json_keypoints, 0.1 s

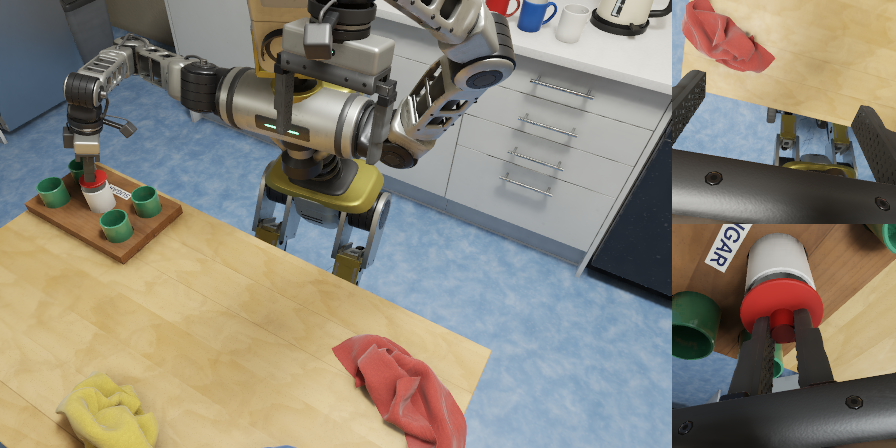R 241 -429 926, 17 -19 -97, 74 67 1, 16. L 383 220 1322, 21 -2 -98, -9 -100 0, 110. Base. Camera 832 422 1691, -64 -27 -72, -40 92 1
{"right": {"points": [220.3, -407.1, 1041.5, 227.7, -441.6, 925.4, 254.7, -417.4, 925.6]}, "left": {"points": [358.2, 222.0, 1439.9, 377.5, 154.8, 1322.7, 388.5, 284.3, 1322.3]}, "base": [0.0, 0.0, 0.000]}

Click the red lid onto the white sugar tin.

{"right": {"points": [220.3, -407.1, 1039.7, 230.3, -439.3, 923.6, 252.2, -419.7, 923.8]}, "base": [-0.2, 0.0, 0.000]}
